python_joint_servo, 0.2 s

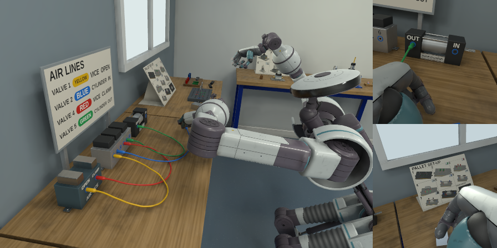R joints 150 95 -63 119 -83 84 -109, 554 -473 332, 32 52 -79, 86 -52 1, 8, tips 24 38 133, 26 78 135, 9 55 93. L joints 139 21 -98 114 -134 79 -36, 761 -164 37, 30 -54 -79, -87 -50 1, 8, tips 24 -38 133, 27 -79 136, 9 -54 93. Torso joints 228. Base. Camera 424 1130 657, 24 -88 -41, -96 -28 5
right.servo_j([2.619, 1.665, -1.094, 2.077, -1.453, 1.469, -1.905])
right.gripper.move(0.008)
right.move_thumb(0.024, 0.038, 0.133)
right.move_index(0.026, 0.078, 0.135)
right.move_middle(0.009, 0.055, 0.093)
left.servo_j([2.430, 0.370, -1.705, 1.993, -2.340, 1.383, -0.628])
left.gripper.move(0.008)
left.move_thumb(0.024, -0.038, 0.133)
left.move_index(0.027, -0.079, 0.136)
left.move_middle(0.009, -0.054, 0.093)
torso.move(0.228)
base.move(0.000, 0.000, 0.000)

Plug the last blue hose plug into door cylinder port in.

right.servo_j([2.618, 1.666, -1.095, 2.076, -1.453, 1.468, -1.907])
right.move_middle(0.008, 0.055, 0.093)
left.servo_j([2.420, 0.358, -1.709, 1.969, -2.349, 1.367, -0.639])
left.gripper.move(0.007)
left.move_index(0.027, -0.078, 0.136)
